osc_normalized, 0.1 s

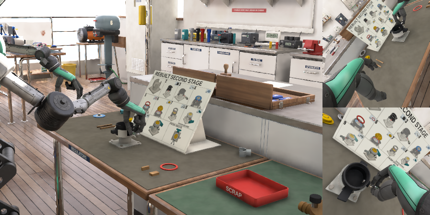R 609 0 69, 0 -2 -100, 98 21 -1, 8, tips 15 33 124, 24 56 125, 6 57 125, -10 42 56, -22 41 51. L 401 344 154, 0 0 -100, -97 25 0, 79, tips 15 0 124, 24 -93 125, 6 -94 125, -10 -40 66, -21 -39 60. Base. Camera 154 -1544 545, 34 91 -23, 94 -34 1

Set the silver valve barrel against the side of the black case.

[-0.002, 0.008, 0.001, 0.000, 0.000, 0.000, 1.00, 0.000, 0.000, 0.000, 0.000, 0.000, 0.000, 0.000, 0.000, 0.000, 0.000, 0.000, 0.000, 0.000, 0.000, 0.000, 0.000, 0.000, 0.000, 0.000, 0.000, 0.000, -0.64, 0.000, 0.000, 0.000, 0.000, 0.000, 0.000, 0.000, 0.000, 0.000, 0.000, 0.000, 0.000, 0.000, 0.000, 0.000, 0.000, 0.000, 0.000]
